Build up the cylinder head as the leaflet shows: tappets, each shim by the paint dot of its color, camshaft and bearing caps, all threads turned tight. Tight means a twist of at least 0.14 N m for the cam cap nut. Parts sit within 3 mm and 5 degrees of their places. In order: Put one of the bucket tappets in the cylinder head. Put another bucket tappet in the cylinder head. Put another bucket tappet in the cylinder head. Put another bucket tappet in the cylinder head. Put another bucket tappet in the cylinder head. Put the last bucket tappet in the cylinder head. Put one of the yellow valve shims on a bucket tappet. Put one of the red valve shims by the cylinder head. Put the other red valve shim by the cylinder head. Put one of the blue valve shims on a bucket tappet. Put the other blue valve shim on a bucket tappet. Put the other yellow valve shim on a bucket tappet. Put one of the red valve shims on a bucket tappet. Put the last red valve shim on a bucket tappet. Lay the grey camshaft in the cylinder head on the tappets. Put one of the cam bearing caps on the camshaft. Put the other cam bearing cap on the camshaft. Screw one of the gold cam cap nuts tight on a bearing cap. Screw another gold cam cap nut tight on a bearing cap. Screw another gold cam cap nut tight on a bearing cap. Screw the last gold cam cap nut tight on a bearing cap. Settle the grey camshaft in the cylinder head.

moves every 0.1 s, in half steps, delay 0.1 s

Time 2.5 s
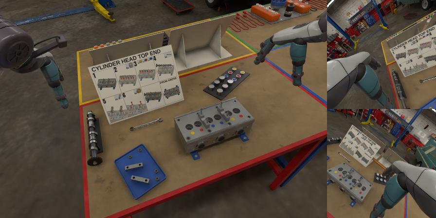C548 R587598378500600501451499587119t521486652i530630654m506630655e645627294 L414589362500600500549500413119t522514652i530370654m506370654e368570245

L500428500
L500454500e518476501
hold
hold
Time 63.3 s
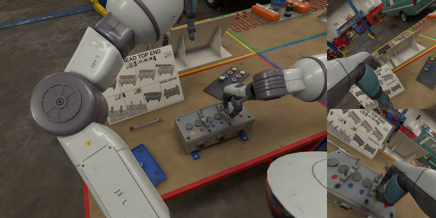C548 R561655387500600500467500594012t522536652i523581654m509556578e686605368 L515578423500600500533500406119t522514652i530370654m506370654e454564315

Rt500499500i500500499
Rt500499500i500501500
hold
Rt500499500i500501500
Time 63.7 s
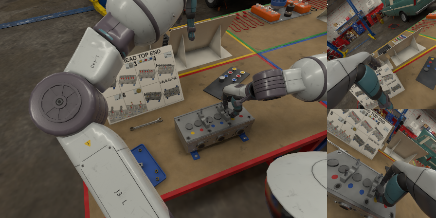C548 R561655387500600500467500594016t522534653i523583654m509556578e686605368 L515578423500600500533500406119t522514652i530370654m506370654e454564315

Rt500494500i499505500m500500502
Rt500489500i499510500m500499507
Rt500491500i499508500m500498509
Rm500498509
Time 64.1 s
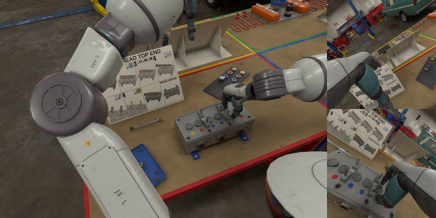C548 R561655387500600500467500594026t522526653i522590654m509555583e686605368 L515578423500600500533500406119t522514652i530370654m506370654e454564315

Rm500500507
Rm500500505
R500482504
R501452510t500500501m500500502
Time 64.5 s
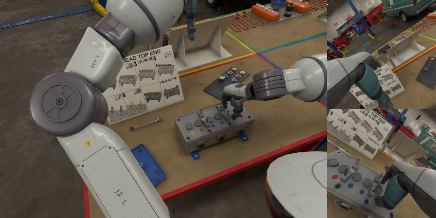C548 R561654388500600500467500594030t522523653i522592654m509554592e686605368 L515578423500600500533500406119t522514652i530370654m506370654e454564315

R502440522
R505450537500498500500e507482492
R506470551500494500500e509490491
R509484564500492500500
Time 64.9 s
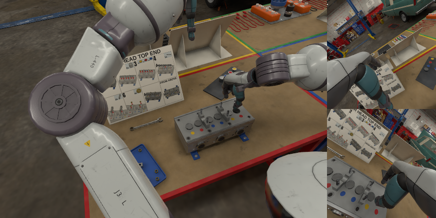C548 R562644394500600500466500594030t521523654i522592654m509554593e686602367 L515577422500600500533500406119t522514652i530370654m506370654e454564315

R512498579500490500500
R513508593499488502500
R515516603501488503500e507522499
R517522607502488501500e504520502
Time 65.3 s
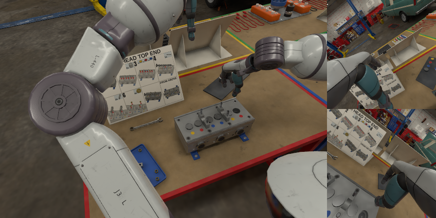C548 R564644412500600499458501591030t521523654i522592654m509554593e688604367 L515578423500600500533500406119t522514652i530370654m506370654e453564315

R517524607502486501500e497518505
R516526606502486501500e493516508
R516528606502486501500
R516532604502486501500
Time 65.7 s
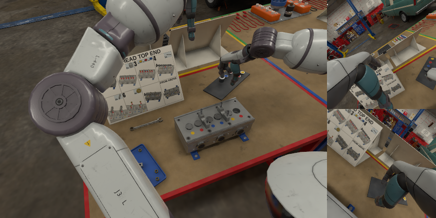C548 R568649438501600499448501585030t521523654i522592654m509554593e686609369 L515577423500600500533500406119t522514652i530370654m506370654e454564315

R516534602502488501500
R515536594502488501500e479520518
R512534579502490501500e478514515
R510532562502492501500e482516513
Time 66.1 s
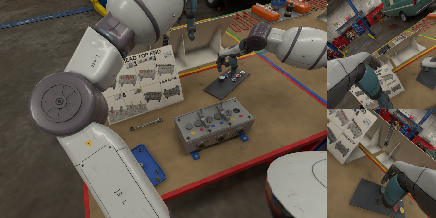C548 R571656457500600499441501581030t521523654i522592654m509554593e682612372 L515578423500600500533500406119t522514652i530370654m506370654e454564315

R506536553502492501500e482520513
R506544551502492501500e483518511
R508548545e486518509
R504552530503498499500
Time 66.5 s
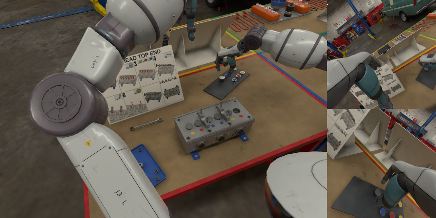C548 R573665470500600499436500577030t521523654i522592654m509554593e676617376 L515577423500600500533500406119t522514652i530370654m506370654e454564315

R501544514
R500518504502500501500
hold
hold
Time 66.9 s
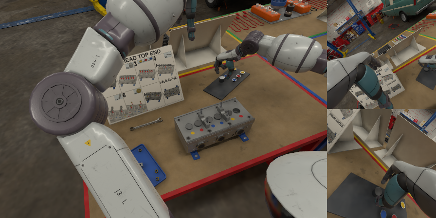C548 R573671472500600500436500577030t521523654i522592654m509554593e675620376 L515578423500600500533500406119t522514652i530370654m506370654e454564315

R500502500t500501500i500501501
R499514502t500505500i500498501
R499526502t500508499i501494500
R499528502t500511500i501490500
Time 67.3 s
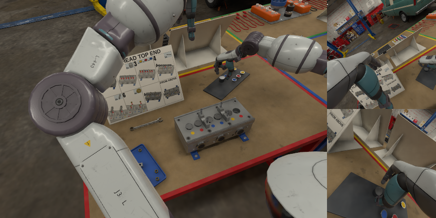C548 R573673472500600500436500577027t522526654i522592655m509554593e675620376 L515577423500600500533500406119t522514652i530370654m506370654e454564315

R500522500t500511500i501489500
R500512500t500499500i500498500
Rt500505498i501493498m500500499
Rt501514496i502485496m500500496
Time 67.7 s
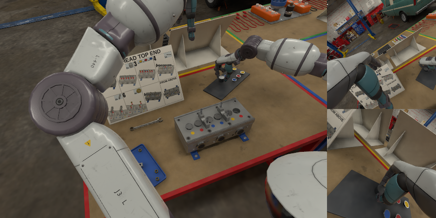C548 R573677472500600500436500577015t521533653i523583655m509554593e675622377 L515577423500600500533500406119t522514652i530370654m506370654e454564315

R500498500t502524493i504477493
R500490500m500500496
R501478498m500500496
R500460491m500500496
